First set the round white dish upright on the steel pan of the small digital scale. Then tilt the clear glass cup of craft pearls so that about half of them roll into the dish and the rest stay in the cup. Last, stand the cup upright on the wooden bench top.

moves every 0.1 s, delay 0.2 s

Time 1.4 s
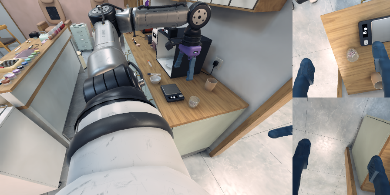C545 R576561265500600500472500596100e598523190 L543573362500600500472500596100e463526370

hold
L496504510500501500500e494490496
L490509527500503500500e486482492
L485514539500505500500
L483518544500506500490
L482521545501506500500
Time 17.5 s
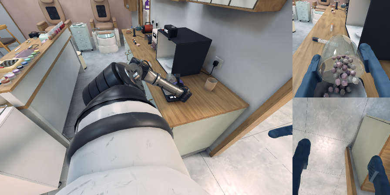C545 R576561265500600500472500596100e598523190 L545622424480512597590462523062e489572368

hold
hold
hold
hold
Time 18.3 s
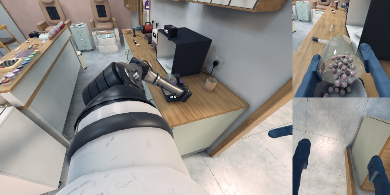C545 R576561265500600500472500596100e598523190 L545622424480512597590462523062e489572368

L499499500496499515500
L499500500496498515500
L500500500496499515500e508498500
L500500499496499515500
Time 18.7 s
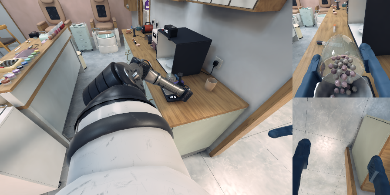C545 R576561265500600500472500596100e598523190 L545621424477512597594478525062e490572368

L500500499496499514500
L500500500496499514500
L500500500496498515500
L500500500496498514500
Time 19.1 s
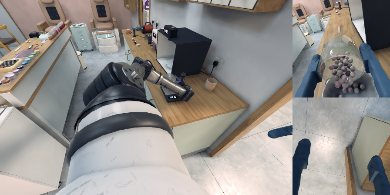C545 R576562265500600500472500596100e598523190 L545622424472512595596504528062e493572368

L500500500498499508500
hold
hold
hold
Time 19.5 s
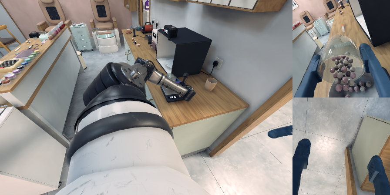C545 R576562265500600500472500596100e598523190 L545622424468512594593521529062e495572367

hold
hold
hold
hold
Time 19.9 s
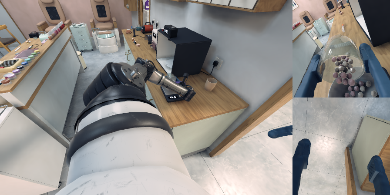C545 R576562265500600500472500596100e598523190 L545622424468512594593521529062e495572367

hold
hold
hold
L500499500502501494500
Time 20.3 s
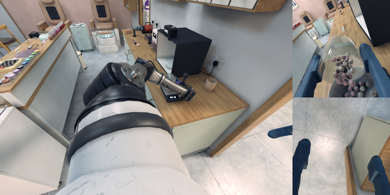C545 R576562265500600500472500596100e598523190 L545622424468512594593520529062e495572367

L500499499504502487500
L499500499505502484500
L499500500505501484500
L501500501504501484500
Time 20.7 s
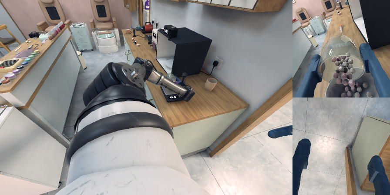C545 R576562265500600500472500596100e598523190 L545622423471512595596507528062e494572367

L501500501504502486500
L500500500503501491500
hold
hold
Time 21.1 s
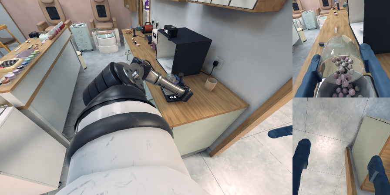C545 R576562265500600500472500596100e598523190 L545622424476512596595484526062e491572368

hold
hold
hold
L500501501494500499500
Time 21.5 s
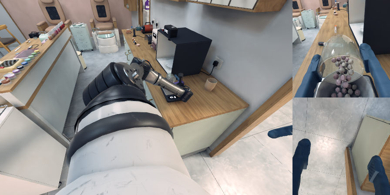C545 R576562265500600500472500596100e598523190 L545622424476512596595483526062e491572368

L500501503487500497500
L498498505481500498500
L498495505477501499500
L499493504476502501500
